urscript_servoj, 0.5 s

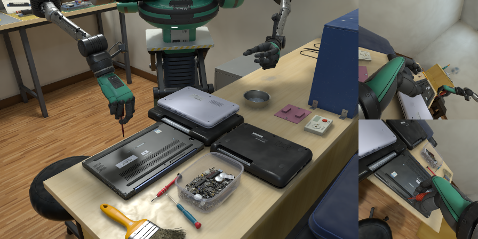R joints 98 61 -103 99 89 -48 -11, 530 -232 99, -7 -15 -99, 67 72 -16, 10, tips 15 33 124, 24 59 126, 6 56 125, -10 43 56, -22 42 51. L joints -66 59 31 137 41 22 95, 363 211 207, 37 -93 -2, -93 -36 -3, 42, tips 15 -18 124, 23 -75 126, 6 -75 125, -10 -40 66, -21 -39 60. Torso joints 229. Base. Camera 1373 -137 584, -85 8 -51, 11 99 -2
servoj([1.7025, 1.0696, -1.8016, 1.7365, 1.5603, -0.8452, -0.1904]) # right
rq_move(229) # right
set_thumb([0.015, 0.033, 0.124]) # right
set_index([0.024, 0.059, 0.126]) # right
set_middle([0.006, 0.056, 0.125]) # right
set_ring([-0.010, 0.043, 0.056]) # right
set_little([-0.022, 0.042, 0.051]) # right
servoj([-1.1520, 1.0236, 0.5410, 2.3979, 0.7172, 0.3876, 1.6525]) # left
rq_move(144) # left
set_thumb([0.015, -0.018, 0.124]) # left
set_index([0.023, -0.075, 0.126]) # left
set_middle([0.006, -0.075, 0.125]) # left
set_ring([-0.010, -0.040, 0.066]) # left
set_little([-0.021, -0.039, 0.060]) # left
set_torso([0.229])
set_base([0.000, 0.000, 0.0000])

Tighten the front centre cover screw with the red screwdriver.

servoj([1.6171, 0.9533, -1.6839, 1.4886, 1.9642, -1.1044, -1.1922]) # right
rq_move(253) # right
set_thumb([0.016, 0.050, 0.118]) # right
set_index([0.022, 0.049, 0.122]) # right
set_middle([0.006, 0.053, 0.123]) # right
set_ring([-0.010, 0.044, 0.056]) # right
set_little([-0.021, 0.042, 0.050]) # right
servoj([-1.1505, 1.0236, 0.5367, 2.3965, 0.7168, 0.3889, 1.6502]) # left
rq_move(143) # left
set_thumb([0.015, -0.018, 0.125]) # left
set_ring([-0.010, -0.041, 0.066]) # left
set_torso([0.230])
